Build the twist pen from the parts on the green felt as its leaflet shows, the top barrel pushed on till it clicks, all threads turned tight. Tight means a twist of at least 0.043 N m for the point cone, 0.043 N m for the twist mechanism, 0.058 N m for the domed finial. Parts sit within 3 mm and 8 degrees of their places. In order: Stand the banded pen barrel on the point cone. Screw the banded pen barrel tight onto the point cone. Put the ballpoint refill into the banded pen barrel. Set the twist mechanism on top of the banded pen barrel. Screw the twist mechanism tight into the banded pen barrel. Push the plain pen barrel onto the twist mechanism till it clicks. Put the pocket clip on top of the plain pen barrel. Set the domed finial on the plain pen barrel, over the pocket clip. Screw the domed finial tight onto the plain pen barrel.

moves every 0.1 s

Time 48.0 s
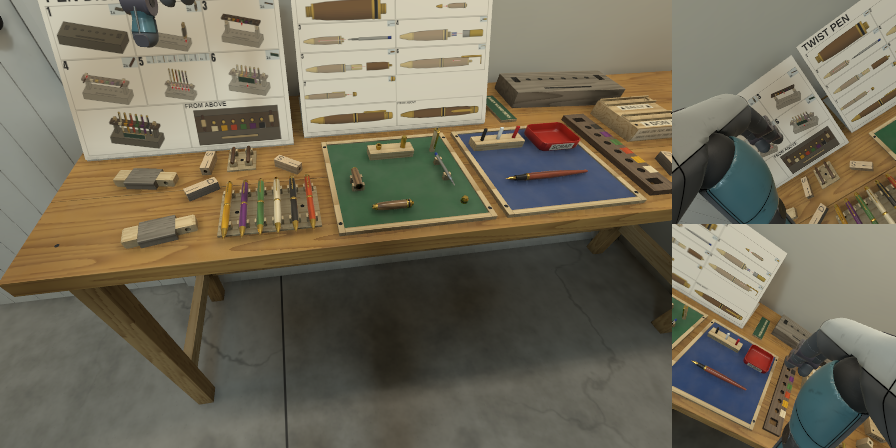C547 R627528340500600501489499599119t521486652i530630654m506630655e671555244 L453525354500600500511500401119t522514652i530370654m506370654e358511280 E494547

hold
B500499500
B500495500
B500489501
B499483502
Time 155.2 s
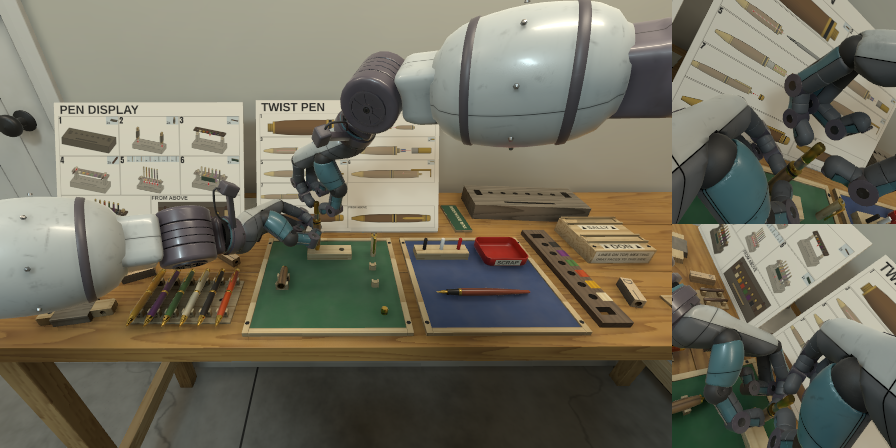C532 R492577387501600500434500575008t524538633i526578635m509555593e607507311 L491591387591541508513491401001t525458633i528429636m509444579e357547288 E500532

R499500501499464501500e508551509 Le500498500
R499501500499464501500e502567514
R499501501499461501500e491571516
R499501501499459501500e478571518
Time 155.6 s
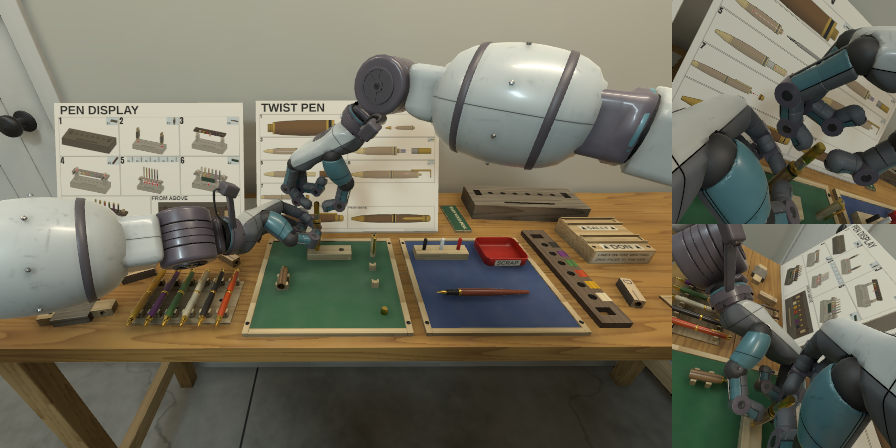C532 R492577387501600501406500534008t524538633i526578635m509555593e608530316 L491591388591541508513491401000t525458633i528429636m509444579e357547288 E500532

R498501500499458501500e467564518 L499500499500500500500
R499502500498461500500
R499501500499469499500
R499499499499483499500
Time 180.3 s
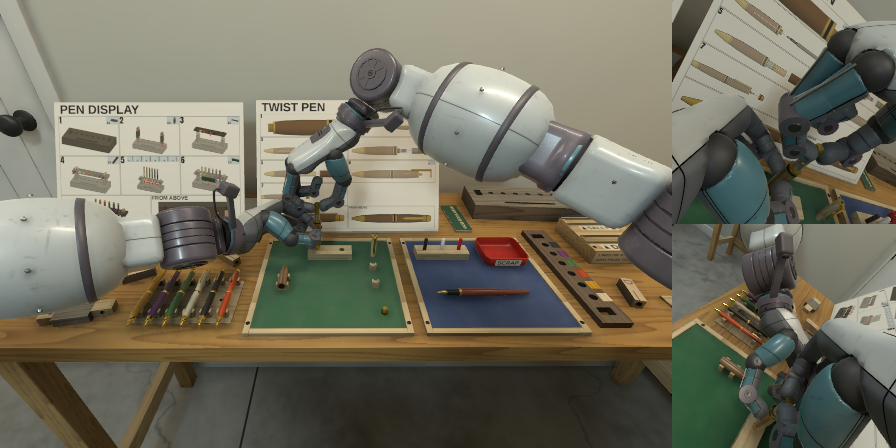C532 R491578387500600499400500495000t524543632i528570635m509554589e598547321 L491591387591540508513491401001t524458633i527429636m509444579e357547288 E500532

R502499499501541500500t501509497i501492497m500500496
R501499499501543500500m500500496e529478486
R501500499501542501500m500500496
R501500499501540501500i501491495m500500496e514473492
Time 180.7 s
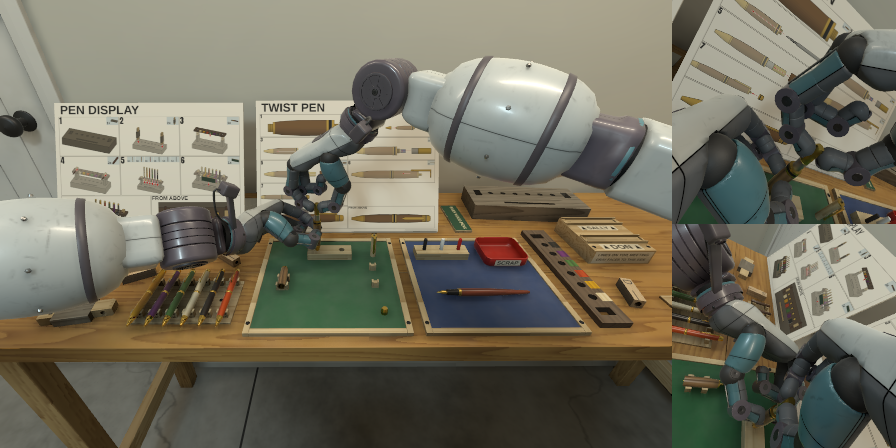C532 R491577387501600500410501544000t524544633i528570635m509554585e609539316 L491591387591540508513491401001t524457633i527429636m509444579e357547288 E500532

R501500499501540500500e506470495
R501500499501541499500m500500497
R500499499501542499500
R500500499500544500500m500501498e482481507
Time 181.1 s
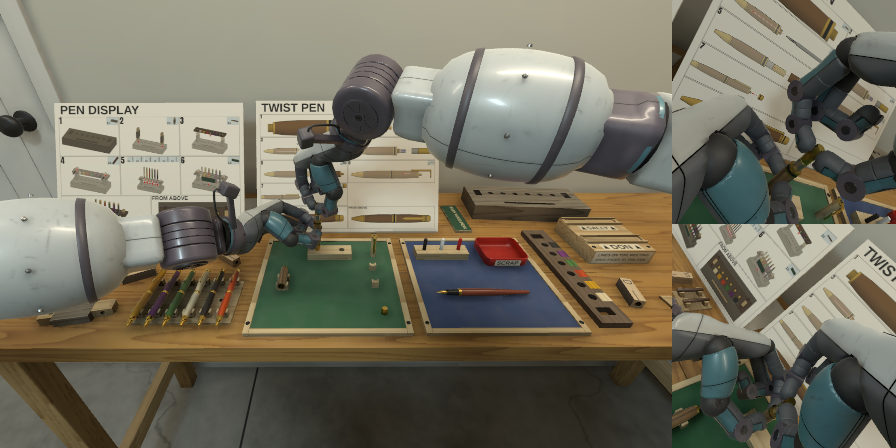C532 R492578387500600500453500588000t524544633i528570635m509554580e609530316 L491591387591541508513491401001t524458633i527429636m509444579e357548288 E500532

R500500499500547500500
R500499498500551499500
R499499498500555498500e452487518
R498500498500558498500e443487519
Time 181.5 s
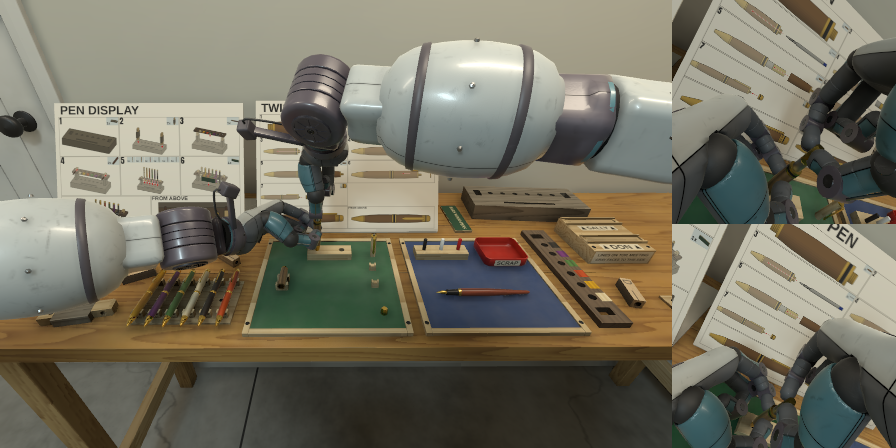C532 R492578386498600499509501600000t524544633i528570635m509555579e596524320 L491591387591541508513491401001t524458633i527429636m509444579e357548288 E500532

R498500498500559498500e437475516
R498500497500559497500e432458509
R498500498500559497500e429447502
R498499498500556497500e431454498
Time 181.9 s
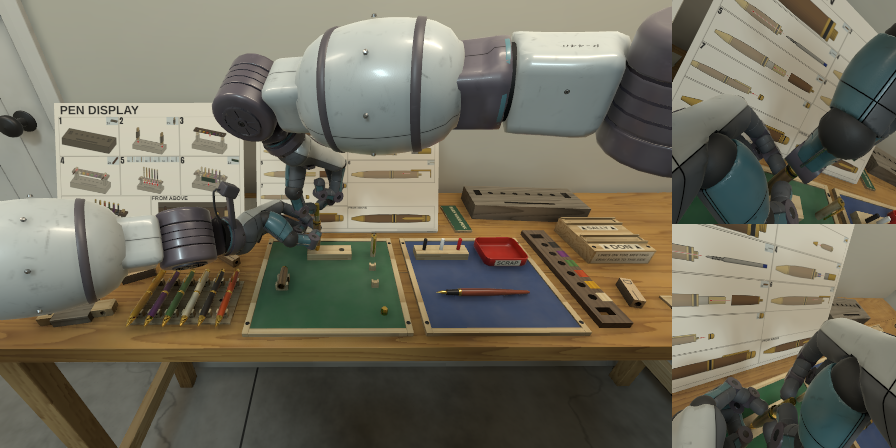C532 R492578386498600500578501562000t524544633i528570635m509555579e572510324 L491591387591541508513491401001t524458633i527429636m509444579e357548288 E500532

R498499499500549498500e443471497
R499499500499537499500e457482497
R500499500499520499500
hold
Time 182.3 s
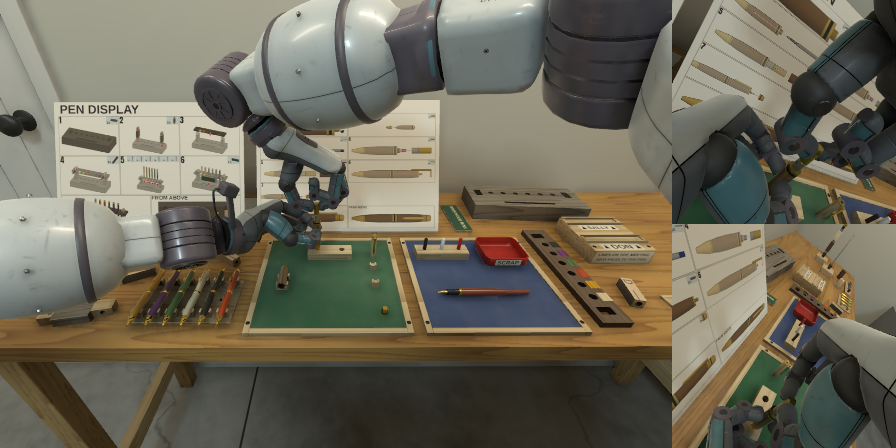C532 R491578386499600500600501506000t524544633i528570635m509555579e555501323 L491591387591540508513491401000t524457633i527429636m509444579e357547288 E500532

Rt502509496i501490496m500501499
R499499500500500500500
R499499500t502508497i501491496
Rt501504499i501496498
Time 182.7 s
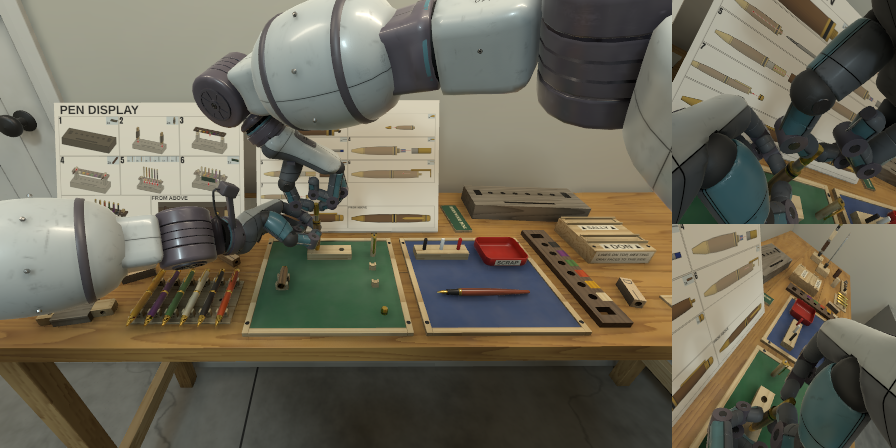C532 R491577386500600500600500504000t524544633i527569636m509556578e554502323 L491591387591541508513491401001t524458633i527429636m509444579e357547288 E500532

Rt500500499i501500500m500499501
Rt500500499i501501499
Rt500499499i500501499
Rt500499500i500501499
Rt500498500i499502500
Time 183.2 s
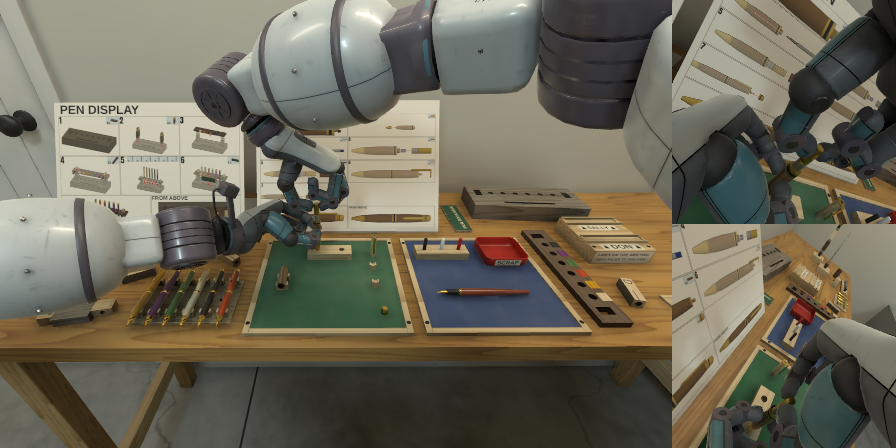C532 R491577386500600500600500504000t524542633i528572635m509555579e555502323 L491591387591541508513491401001t524458633i527429636m509444579e357547288 E500532

Rt500494500i499507500m500500502
Ri499507500m500499507
Rt500497501m500500507
Rt500500501m500500508
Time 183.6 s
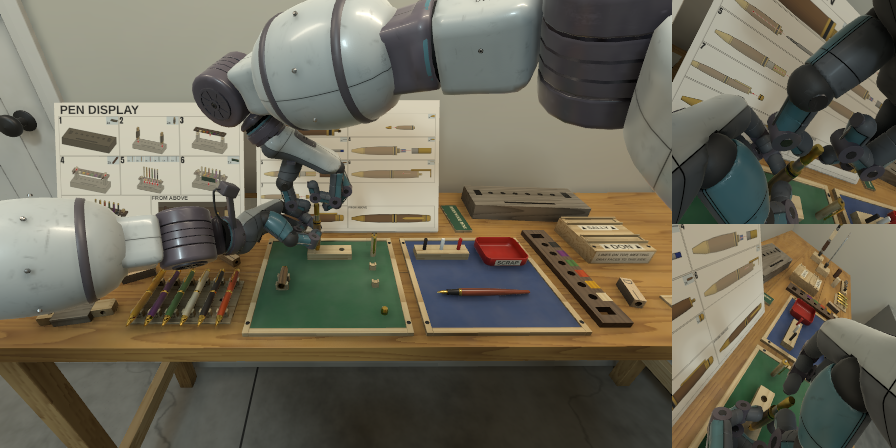C532 R491577386500600500600500504009t524537633i527578635m509554585e555502323 L491591387591541508513491401000t524457633i527429636m509444579e357547288 E500532

R500500500500491500500m500500507
R501500500500477500500i500499500e516490496
R501500500500461500500
R502500500500450501500m500500501e542483490
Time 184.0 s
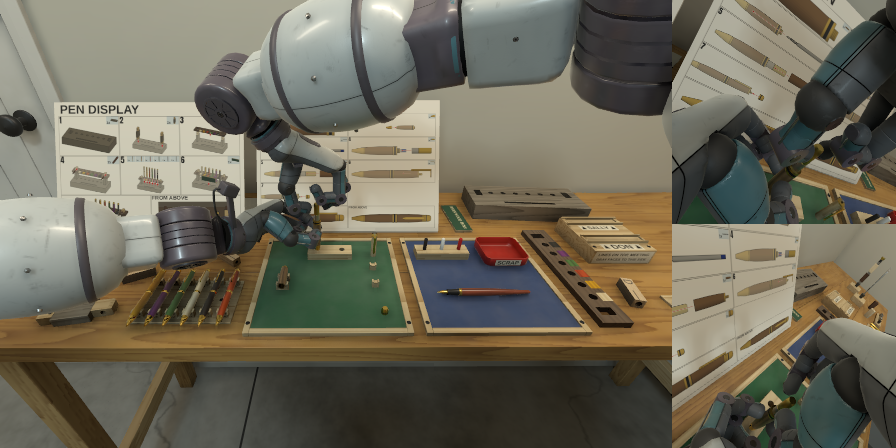C532 R491578386501600500592500540008t524538634i527578635m509554592e560499322 L491591387591541508513491401001t524457633i527429636m509444579e357547288 E500532

R501499500500444501500
R502499500500442501500e558493487
R501500500500441501500e562501486
R501500501500441501500e563507485
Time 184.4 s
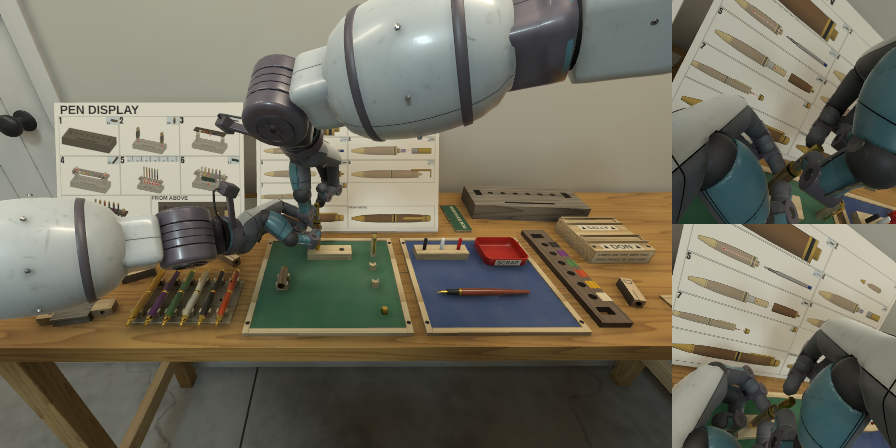C532 R492578386501600499535500594008t524538634i527578635m509554593e581495317 L491591387591541508513491401001t524458633i527429636m509444579e357547288 E500532

R500500501500444502500
R500500501499447502500e550515487
R501501501499452502500e540513488
R500499501500457502500
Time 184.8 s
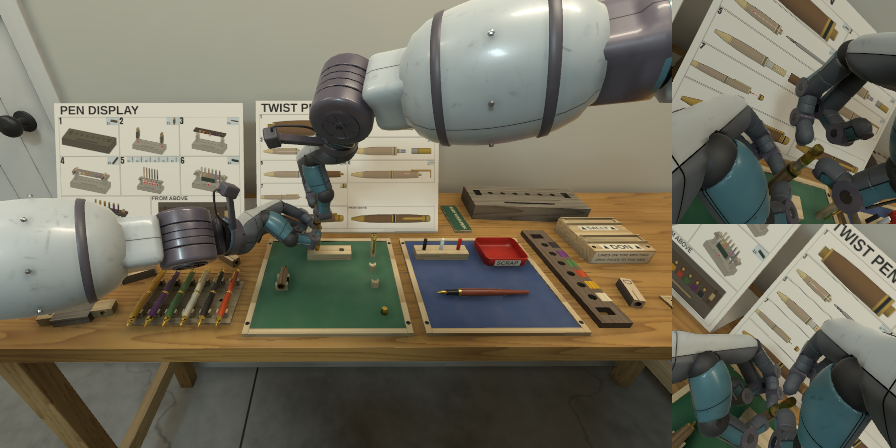C532 R492578386502600500466501594008t524538634i527578635m509554593e600500312 L491591387591541508513491401001t524457633i527429636m509444579e357548288 E500532

R500500500500461502500e524521496
R499501501499463502500
R499500502499464502500
R499500501499464502500e511547508
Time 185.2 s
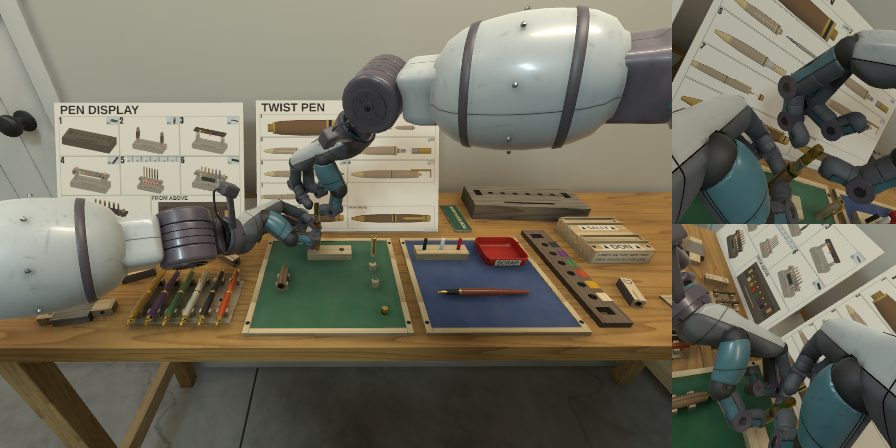C532 R491577387501600500428500570008t524538634i527578635m509554593e608509312 L491591387591541508513491401001t524458633i527429636m509444579e357547288 E500532

R499500501499464501500e505563512
R499502501499462501500e494572516
R498503500498459501500e481574518
R499501500498458500500e469567518
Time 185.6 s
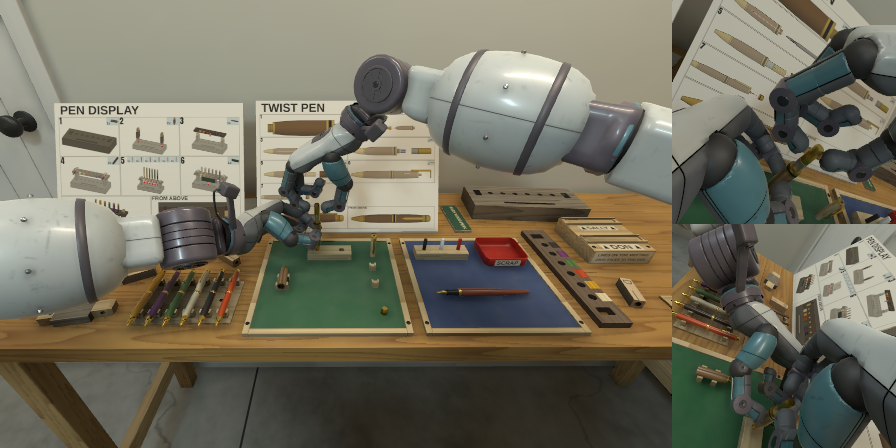C532 R491577387500600501401500517008t524538634i527578635m509554593e606535317 L491591387591541508513491401001t524458633i527429636m509444579e357547288 E500532

R499501500498460500500e464549516
R499501500499466500500
R499500499499479500500
R499500499
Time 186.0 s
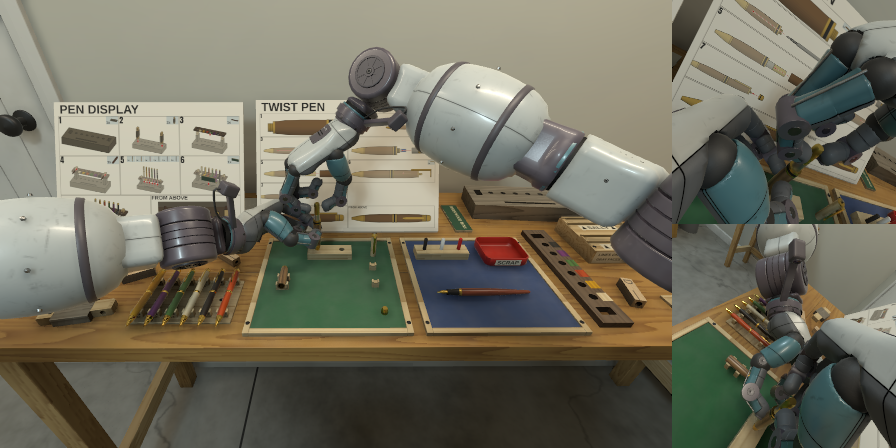C532 R491577387499600501402500478008t524538634i527578635m509554593e595547322 L491591387591541508513491401001t524457633i527429636m509444579e357547288 E500532

hold
hold
R500500500t501502500i500498500
R501500501t500505500i500495500
Rt500505500i500495500
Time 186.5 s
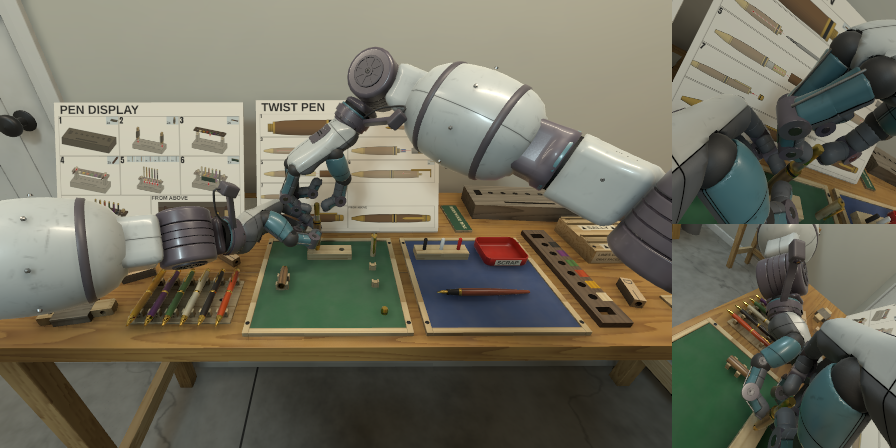C532 R491577387500600500402500478006t524539634i527577636m509554593e594547322 L491591387591541508513491401001t524458633i527429636m509444579e357547288 E500532

R500500500i500495500
Rt501503500i501495500
Rt501503500i501495500
Rt500500499i500498499
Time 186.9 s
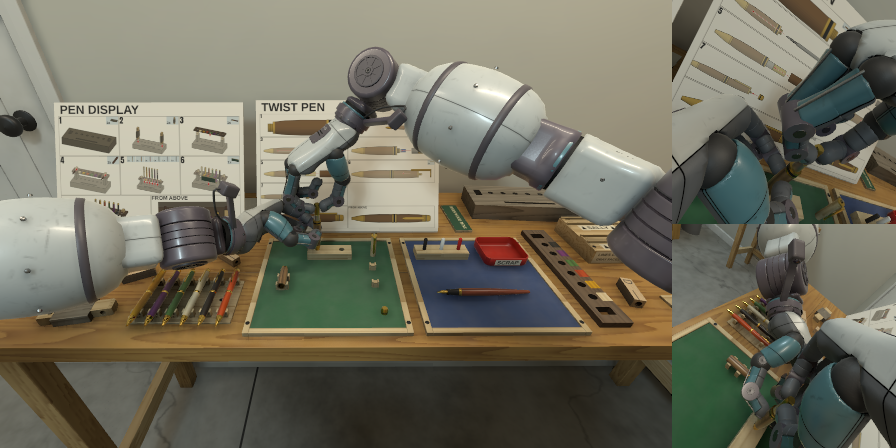C532 R491577387500600500402500478000t524543634i527570636m509554593e594547322 L491591387591541508513491401001t524458633i527429636m509444579e357547288 E500532

R500500500500502500500t501504497i501496497m500500498
R500500500500513500500t501508495i501493495m500499496
R501500500500527500500t501509495i501492495e526492490
R502499500500537500500t501510496i502491496m500500496e534482486
